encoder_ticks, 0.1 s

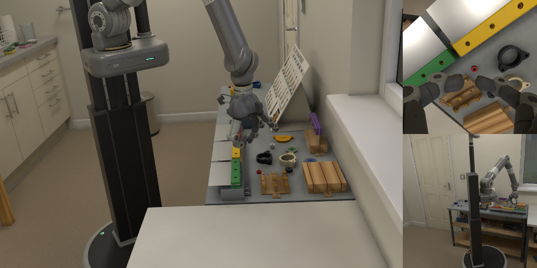R joints -35 51 -6 105 6 29 -98, 507 268 878, -1 1 -100, -35 94 2, 15, tips 0 -21 158, 30 125 157, 0 18 160, -30 125 157. Torso joints 896. Base. Camera 1583 -362 1457, -84 37 -39, 44 89 -10
1648,2625,1983,3245,2112,2373,931,15,0,-21,158,30,125,157,0,18,160,-30,125,157,896,0,0,2048

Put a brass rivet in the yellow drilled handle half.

1690,2668,1984,3162,2083,2419,900,15,0,-21,158,30,125,157,0,17,160,-30,124,157,896,0,0,2048
